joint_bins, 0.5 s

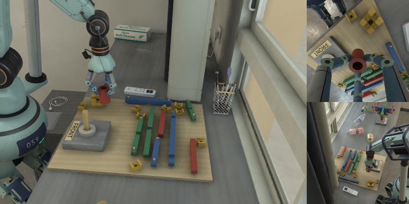R joints -28 -4 127 -6 47 -12, 281 154 941, 0 1 -100, 72 69 1, 36, tips 0 -26 147, 22 12 146, -23 13 146. Torso joints 186. Base. Camera 801 -591 1466, -33 77 -54, 91 41 3

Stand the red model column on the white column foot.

182 97 126 142 156 80 36 128 129 127 126 127 126 130 127 127 128 128 128 128
